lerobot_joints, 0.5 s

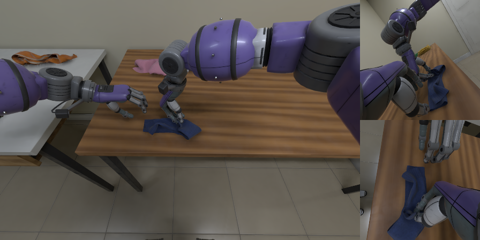R joints 126 13 -109 82 96 -69 11, 500 1 37, -30 -46 -84, 46 70 -55, 0, tips 15 42 124, 22 54 126, 5 52 125, -13 52 122. L joints 132 58 -127 95 -7 40 77, 508 151 71, 8 -42 -91, -17 89 -42, 40, tips 15 -19 124, 21 -74 125, 4 -75 125, -13 -75 122. Torso joints 343. Base. Head 0 52. Camera 185 0 436, 62 0 -78, 0 -100 0
{"right_j1.pos": 126.3, "right_j2.pos": 12.7, "right_j3.pos": -108.9, "right_j4.pos": 82.0, "right_j5.pos": 95.8, "right_j6.pos": -69.3, "right_j7.pos": 11.3, "right_grip.pos": 0, "right_thumb_x.pos": 15.3, "right_thumb_y.pos": 41.7, "right_thumb_z.pos": 123.7, "right_index_x.pos": 22.2, "right_index_y.pos": 54.4, "right_index_z.pos": 126.1, "right_middle_x.pos": 4.6, "right_middle_y.pos": 52.4, "right_middle_z.pos": 125.1, "right_ring_x.pos": -12.6, "right_ring_y.pos": 52.1, "right_ring_z.pos": 121.7, "left_j1.pos": 132.3, "left_j2.pos": 58.2, "left_j3.pos": -127.3, "left_j4.pos": 94.9, "left_j5.pos": -6.5, "left_j6.pos": 39.6, "left_j7.pos": 77.4, "left_grip.pos": 42, "left_thumb_x.pos": 14.8, "left_thumb_y.pos": -19.5, "left_thumb_z.pos": 124.4, "left_index_x.pos": 21.1, "left_index_y.pos": -74.4, "left_index_z.pos": 125.3, "left_middle_x.pos": 3.8, "left_middle_y.pos": -74.7, "left_middle_z.pos": 125.4, "left_ring_x.pos": -12.7, "left_ring_y.pos": -74.5, "left_ring_z.pos": 122.1, "t1.pos": 343.3, "forward.pos": 0.0, "left.pos": 0.0, "turn_left.pos": 0.0, "pan.pos": 0.0, "tilt.pos": 51.7}

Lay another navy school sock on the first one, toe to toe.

{"right_j1.pos": 126.1, "right_j2.pos": 19.9, "right_j3.pos": -107.9, "right_j4.pos": 91.8, "right_j5.pos": 88.3, "right_j6.pos": -57.9, "right_j7.pos": 16.2, "right_grip.pos": 20, "right_thumb_x.pos": 14.9, "right_thumb_y.pos": 30.6, "right_thumb_z.pos": 124.3, "right_index_x.pos": 20.6, "right_index_y.pos": 62.8, "right_index_z.pos": 125.4, "right_middle_x.pos": 3.9, "right_middle_y.pos": 62.7, "right_middle_z.pos": 125.3, "right_ring_x.pos": -12.6, "right_ring_y.pos": 62.5, "right_ring_z.pos": 121.8, "left_j1.pos": 132.2, "left_j2.pos": 58.1, "left_j3.pos": -127.3, "left_j4.pos": 94.9, "left_j5.pos": -6.5, "left_j6.pos": 39.6, "left_j7.pos": 77.4, "left_grip.pos": 41, "left_thumb_x.pos": 14.8, "left_thumb_y.pos": -19.6, "left_thumb_z.pos": 124.3, "left_index_x.pos": 21.1, "left_index_y.pos": -73.9, "left_index_z.pos": 125.3, "left_middle_x.pos": 3.8, "left_middle_y.pos": -74.8, "left_middle_z.pos": 125.3, "left_ring_x.pos": -12.6, "left_ring_y.pos": -74.6, "left_ring_z.pos": 122.0, "t1.pos": 343.2, "forward.pos": 0.0, "left.pos": -0.1, "turn_left.pos": 0.0, "pan.pos": -0.1, "tilt.pos": 51.7}
